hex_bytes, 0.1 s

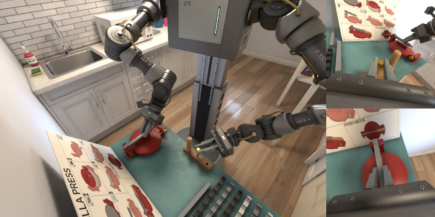R -128 554 448, -46 76 -46, -70 1 72, 16. L 114 552 348, -95 27 -16, -16 0 99, 16. Base. Camera 627, -4 67 74, 100 7 0

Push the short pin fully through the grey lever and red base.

7F6800810800800800FF28C07FD7FC7FE7C7784FFF800800800
